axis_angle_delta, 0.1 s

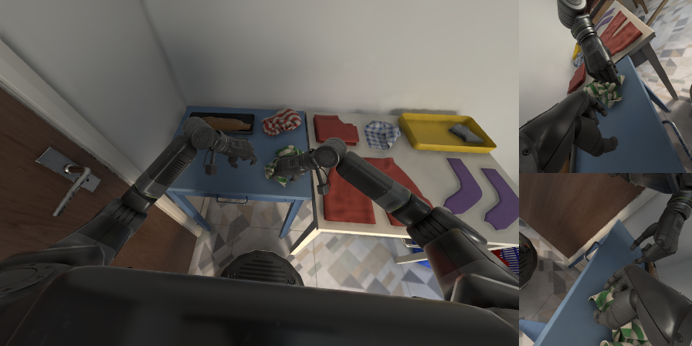R 426 -55 806, 18 2 -98, -1 100 2, 28, tips 15 17 125, 15 76 125, 6 43 74, -10 40 66, -21 39 60. L 451 98 853, 16 3 -99, -27 96 -2, 28, tips 15 -17 125, 15 -76 125, 6 -43 74, -10 -40 67, -22 -39 60. Base. Head 5 55. Camera 82 6 1373, 54 5 -84, 9 -100 0

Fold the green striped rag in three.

right position: -0.1 -0.1 -0.6; rotation: -0.32 0.48 -0.82 0.1; thumb: 0.0 0.0 0.0; index: 0.0 -0.1 0.0; middle: 0.0 0.0 0.0; ring: -0.1 0.0 0.0; little: 0.0 0.0 0.0
left position: 0.0 0.0 0.0; gripper: 2.7; thumb: 0.0 0.0 0.0; index: 0.0 0.0 0.0; middle: 0.0 0.0 -0.1; ring: 0.0 0.0 -0.1; little: 0.0 0.0 0.0
